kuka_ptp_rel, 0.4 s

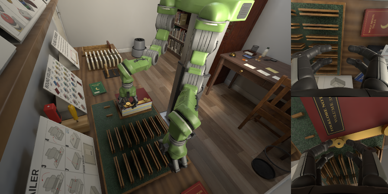R joints -41 24 47 36 52 -137 -73, 492 160 116, 0 0 -100, -97 24 0, 33, tips 19 -24 146, 18 24 147, -18 25 146, -18 -24 147. L joints 44 7 76 25 127 138 -7, 437 546 141, 0 1 -100, -1 100 1, 36, tips 18 27 131, 18 -26 131, -18 -26 130, -18 26 131. Torso joints 715. Base. Camera 655 717 695, -33 -67 -66, -91 40 5

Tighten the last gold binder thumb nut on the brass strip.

R: PTP_REL {A1 -0.73, A2 -1.71, A3 -2.22, A4 6.42, A5 3.61, A6 -4.82, A7 -32.27}
L: GRIP(36.2)
